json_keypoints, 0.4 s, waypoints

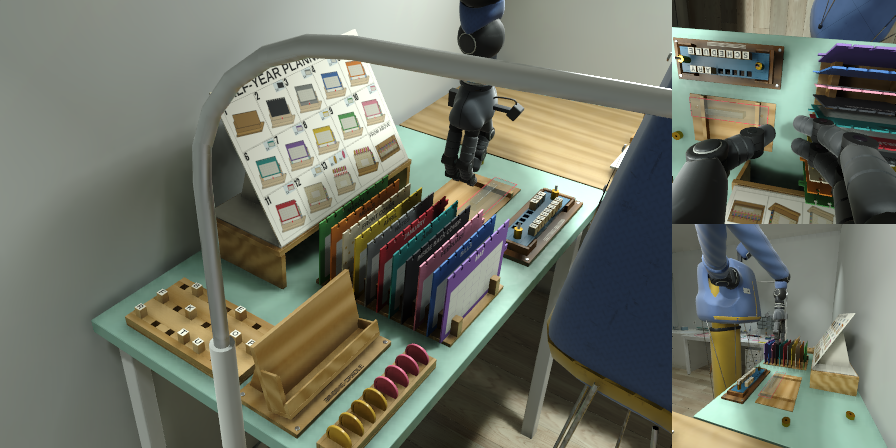R 537 -273 192, 4 -10 -99, -12 99 -11, 19, tips 0 -22 177, 15 20 178, -15 20 178. Base. Camera -74 765 856, 56 -61 -56, -74 -67 0
{"arm": {"points": [533.2, -260.7, 311.6, 539.9, -292.7, 194.5, 535.0, -253.8, 190.2], "thumb": [0.0, -21.8, 176.8], "index": [15.2, 20.2, 178.2], "middle": [-15.2, 20.2, 178.1]}, "base": [0.0, 0.0, 0.000]}

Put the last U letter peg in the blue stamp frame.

{"arm": {"points": [560.3, -151.8, 318.3, 582.5, -171.0, 200.3, 554.7, -143.3, 197.2], "thumb": [0.0, -21.9, 176.8], "index": [15.2, 20.3, 178.2], "middle": [-15.2, 20.3, 178.0]}}
